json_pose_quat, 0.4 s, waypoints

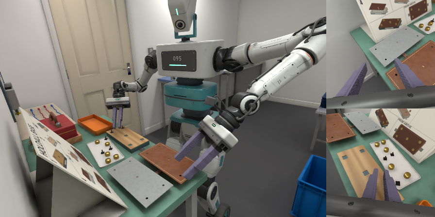R 398 -225 891, 58 50 -64, 66 -75 0, 16. L 505 260 928, 59 -46 -67, -62 -79 0, 76. Base. Camera 874 517 1281, -71 -62 -34, -63 77 -7
{"right": {"position": [0.398, -0.225, 0.891], "rotation": [0.149, -0.849, -0.319, -0.394], "gripper": 0.016}, "left": {"position": [0.505, 0.260, 0.928], "rotation": [0.134, 0.862, -0.299, 0.386], "gripper": 0.076}, "base": [0.000, 0.000, 0.000]}

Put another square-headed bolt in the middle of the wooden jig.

{"right": {"position": [0.453, -0.189, 0.885], "rotation": [0.124, -0.864, -0.271, -0.406]}, "left": {"rotation": [0.135, 0.862, -0.299, 0.386]}}
